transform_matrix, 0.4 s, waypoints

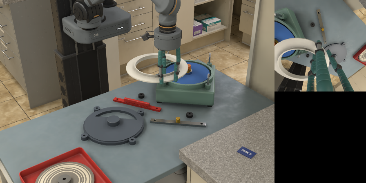R 629 36 190, 0 -1 -100, 96 -26 1, 51. Base. Camera 1741 -799 993, -72 45 -53, 55 84 -3
matrix: 0.265 0.964 0.005 0.629 0.964 -0.265 -0.006 0.036 -0.004 0.006 -1.000 0.190; gripper: 0.051
base: 0.000 0.000 0.000

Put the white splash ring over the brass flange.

matrix: 0.701 0.713 -0.013 0.601 0.713 -0.701 -0.003 0.110 -0.011 -0.007 -1.000 0.190; gripper: 0.042
